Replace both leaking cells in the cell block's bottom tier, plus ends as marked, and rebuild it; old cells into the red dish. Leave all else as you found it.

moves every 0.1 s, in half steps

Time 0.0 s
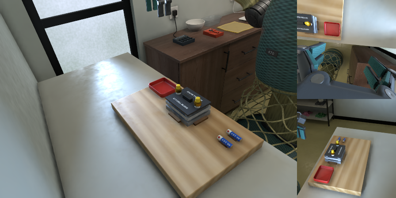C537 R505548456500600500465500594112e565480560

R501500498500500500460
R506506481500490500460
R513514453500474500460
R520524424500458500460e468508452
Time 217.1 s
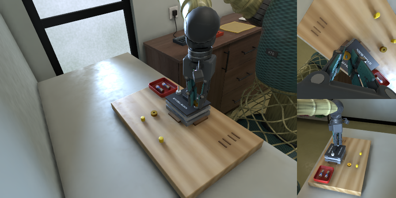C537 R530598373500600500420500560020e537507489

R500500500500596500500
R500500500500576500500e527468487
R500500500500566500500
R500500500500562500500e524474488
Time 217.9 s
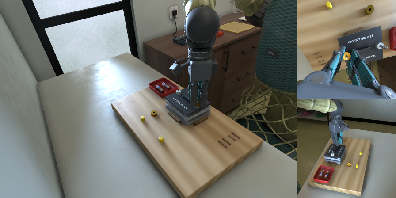C537 R529598373500600500511500599020e548494483

R500500500500552500500
R500500500500536500500
R500500500500490500500
hold
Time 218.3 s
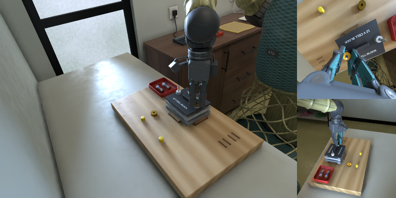C537 R529598373500600500521500598020e551491482

hold
hold
hold
R501500498500498500514
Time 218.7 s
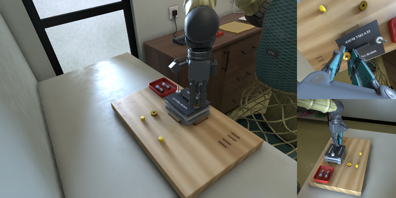C537 R529598373500600500520500598020e551492482

hold
hold
hold
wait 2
R500478500e501496509
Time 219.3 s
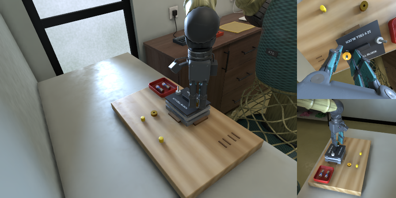C537 R529598373500600500520500598034e551492482

R499458502500498500500e503490514
R490452504500484500500e496496520
R480460507500462500500e482510523
R461478510500434500500e463532528
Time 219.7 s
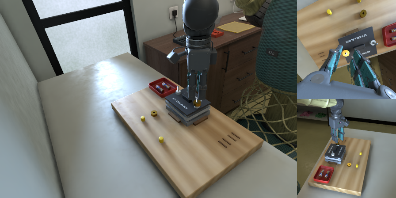C537 R527589374500600500506500600034e550492486

R450490512500410500500e448548531
R446498515500400500500e445558529
R445500514500400500500e450556527
R447502513501402503500e456554523
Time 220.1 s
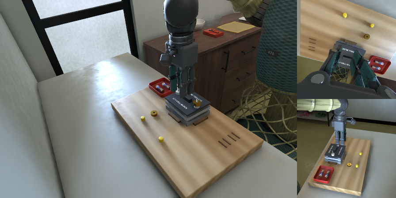C537 R516588377501600500440501580034e539503492

R447500513501400503500e459552520
R449502514500400500500e465550518
R449502514500402500500e469548518
R452504513499400502500e471548514
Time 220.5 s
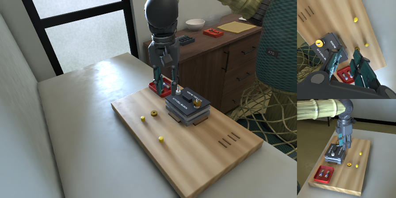C537 R505588380501600500402501517034e531514497

R457510510501402503500e474546511
R461520510501408503500e477544510
R466544510500432500500
R466564508500458500500
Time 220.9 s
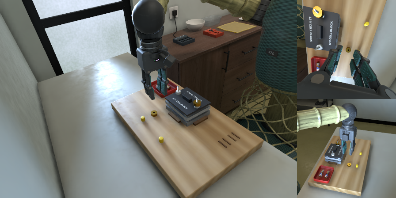C537 R496593382500600500411500454034e525524499

R479566504500482500500
R495552502e489526500
R502528501e493516501
R500508500499500502500e497506501
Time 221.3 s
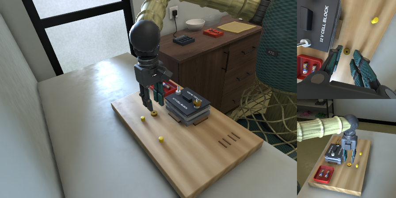C537 R493604383500600500415500447034e523530499

hold
hold
R500522500
R499546502
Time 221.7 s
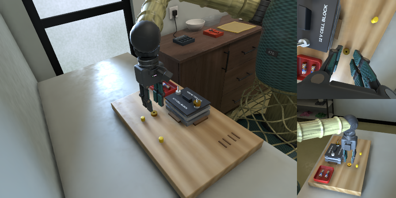C537 R493606383500600500415500447034e523531499

R499550502
R500534500
R502516501
Re496510498
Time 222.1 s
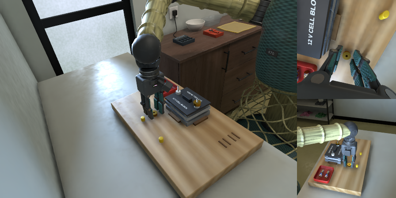C537 R493614383500600500415500447034e522534498

R500500500
R500500500500500500466
hold
hold
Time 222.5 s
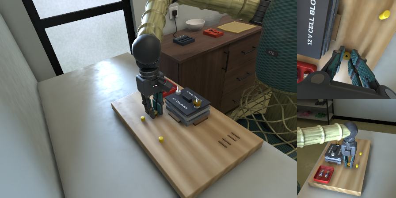C537 R493614383500600500415500447020e521534498

hold
hold
hold
R501468498
R501434498e508474501
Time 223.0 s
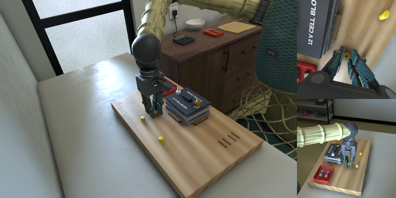C537 R493612383500600500415500447020e522533498

R504408500e513464505
R512404503e517456507
R537412511e517454518
R567432517e515456528
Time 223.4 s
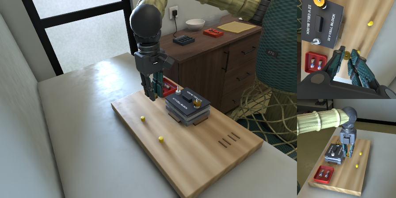C537 R497592384500600500415500447020e525524501

R587462520e513462531
R590488522e509470530
R577500519e507480525
R559500515e504486517
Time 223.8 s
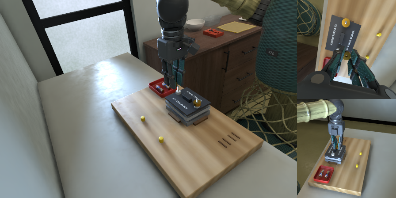C537 R514587388499600500415499447020e528517508

R534502507
hold
hold
hold
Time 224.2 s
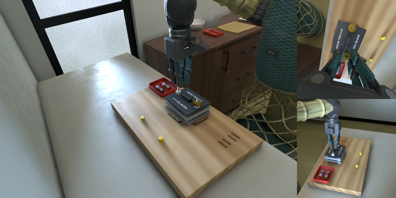C537 R518587389500600500415500447020e528516509

R493510521
R488522539500502500500
R492522531
R498518510
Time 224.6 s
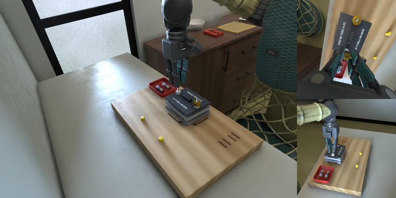C537 R517591395500600499415500448020e527517514

R501514498e494512498
R501512498
hold
R500502500
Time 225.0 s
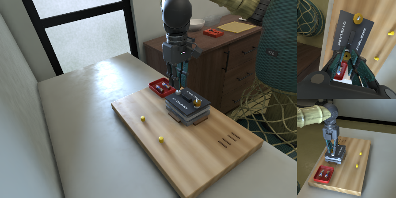C537 R517593395500600500415500448020e526518514

hold
hold
R500502500500468500500
R502506501500436500500e488526502
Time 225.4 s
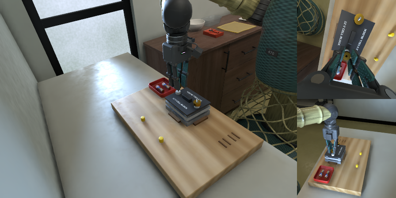C537 R517594395500600500420500440020e526519514

R502508501500414500500
R501510498500400500500e482540501
R501510498502396501500e482542501
R500512500502400501500e484538502
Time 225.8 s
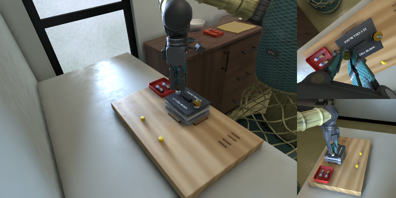C537 R517596395500600500478500402020e522527514

R500508500500418500500e488530504
R502504501500448500500
R502502501500512500500
R502502501500572500500e508480497
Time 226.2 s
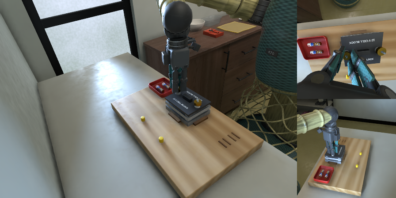C537 R517597395500600500510500401020e521530515

R502502501500602500500
R500502500500608500500e514468497
R500502500500608500500
R500502500500608500500e515466495
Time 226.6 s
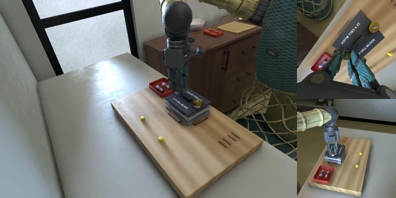C537 R517597395500600500438500422020e524523514

R500502500500608500500
R500502500500608500500e518464494
R500502500500608500500
R500502500500608500500e521462491
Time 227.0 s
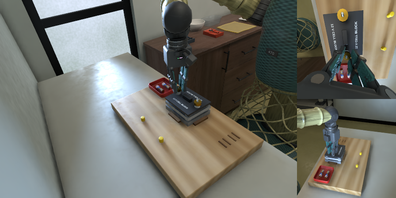C537 R517597395500600500400501492020e528515512

R500502500500606500500
R500502500500608500500e527458487
R500502500500610500500e528458485
R500502500500612500500e531454482
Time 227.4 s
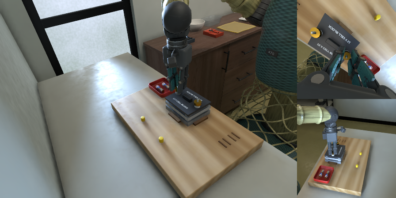C537 R517597395501600500425501567020e533506509

R500502500500612500500e535452478
R501502498502612501500e538452477
R501502498502612501500
R500502500500612500500e544450471
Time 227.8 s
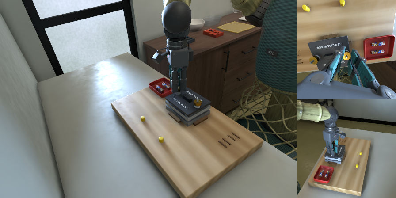C537 R517597395501600500500500600020e541496504

R500502500500612500500e545454469
R500502500502612501500e549454464
R501502498502612501500
R503504499502612501500e558454454
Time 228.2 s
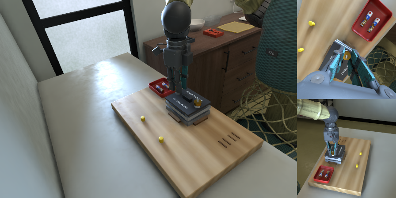C537 R517597395501600500575500566020e552486497

R500504500502586501500
R500502500500542500500
hold
hold
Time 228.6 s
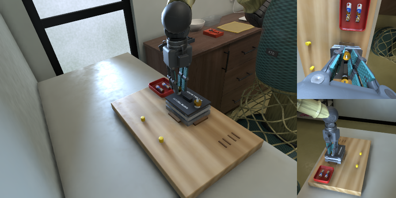C537 R517597395500600500595500532020e558481492

R500500500500500500500
hold
hold
hold
R500500500500500500500
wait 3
R500500500500498500513
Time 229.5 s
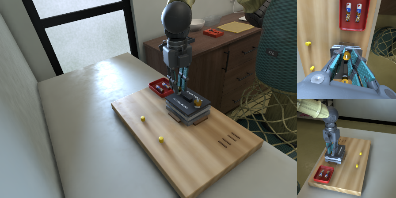C537 R517597395500600500595500532020e558481492

R500500500500482500500
R500502500500462500500
R500500500500430500500e463528528
R500500500500400500500e447542541
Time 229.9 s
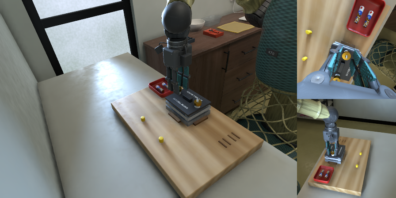C537 R517597395500600500575500566033e554484495

R500500500500384500500e441550543
R500500500500382500500e445552538
R501498498500384500500e450550533
R500500500500386500500e454550529
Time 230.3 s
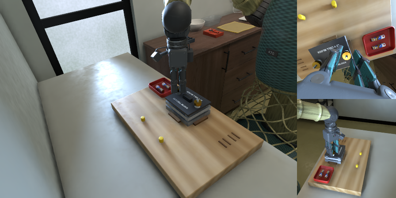C537 R517597395500600500497500600033e542495504

R500500500500388500500e459550526
R502500501500388500500e462550523
R500500500500390500500e466548520
R500500500500392500500e467548517
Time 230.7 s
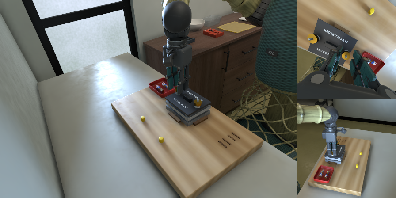C537 R517597395500600500424500565033e534505509

R501500498500390500500
R501500498500392500500e474542511
R503500499500392500500e474544511
R502502501500394500500e477542510
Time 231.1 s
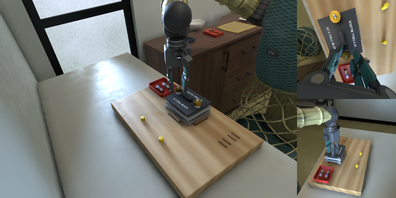C537 R517597395501600500401501489033e528515512

R500500500500392500500e479540509
R500498500500392500500e482538508
R500500500502392501500e482538506
R500502500500394500500
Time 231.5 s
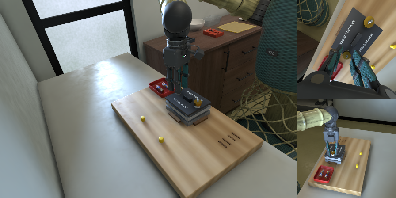C537 R517597395500600500439501420033e524523514

R501500498500396500500e487532505
R503500499500396500500
R500500500500396500500e488532504
R500500500500396500500e487534505
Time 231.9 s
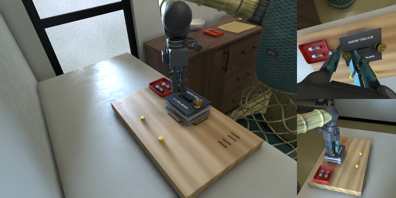C537 R517597395500600500513500401033e521530514

R500500500500398500500e488532504
R502500501500398500500
R501500498500398500500e491528501
R503502499500398500500
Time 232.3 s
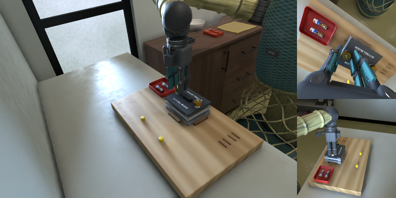C537 R517597395501600500579500438033e519536515

R500504500500432500500e494520500
R500500500499474502500
hold
R501500498500500500500
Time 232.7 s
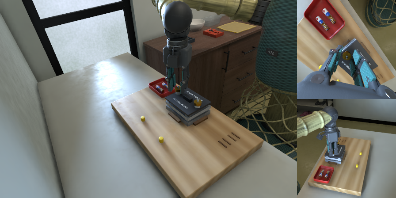C537 R517597395500600500590500456033e518539515

hold
R502500501500500500467
hold
hold
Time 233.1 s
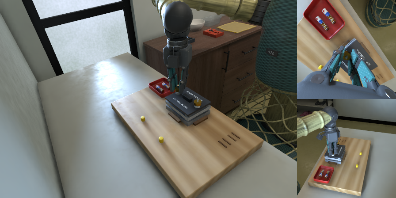C537 R517597395500600500590500456020e518539515

hold
R501498498500504500500
R501498498500534500500e503494499
R500498500500574500500
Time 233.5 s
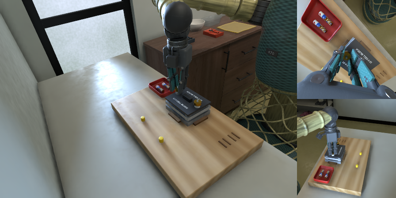C537 R517597395500600500581500441020e518538515

R500498500500596500500e507476499
R500498500500602500500
R500498500500604500500e510472497
R500498500500606500500
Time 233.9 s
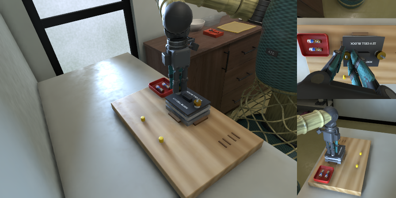C537 R517597395500600500516500401020e520532515

R500498500500606500500e512472498
R500498500500606500500
R500498500500608500500e512468496
R500498500500608500500
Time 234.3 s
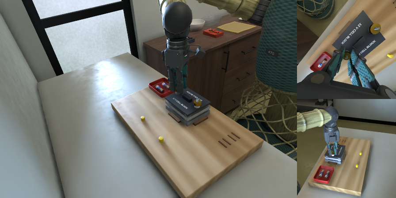C537 R517597395500600501440501420020e523525514

R500498500500608500500e516466493
R500498500500606500500
R500498500499606502500e519462495
R500498500499606502500
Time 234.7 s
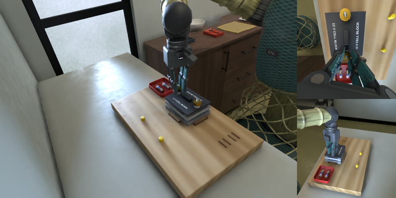C537 R517597395500600500401500487020e527518513

R500498500500608500500e521462491
R500498500500608500500
R500498500500608500500e527456487
R501498498500608500500e528458485
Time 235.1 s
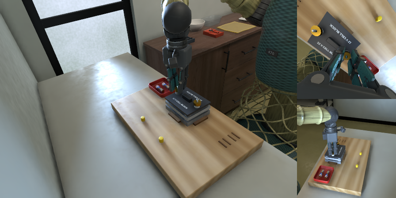C537 R517597395501600500422500563020e532509510

R501498498500610500500e531456482
R501498498500612500500e534452480
R500498500500612500500e537450478
R500500500500612500500e540450475
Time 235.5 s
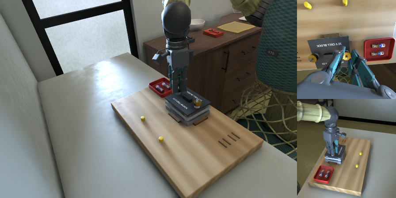C537 R517597395501600500495500600020e539499506

R502500501500614500500e544450471
R502500501502612501500e548452468
R500500500502612501500
R501500498500612500500e553454461
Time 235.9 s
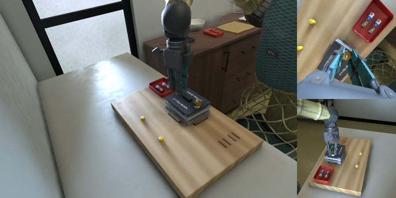C537 R517597395501600500572500570020e549488499

R501500498500610500500e553458459
R500500500502574501500
R500500500502530501500
hold
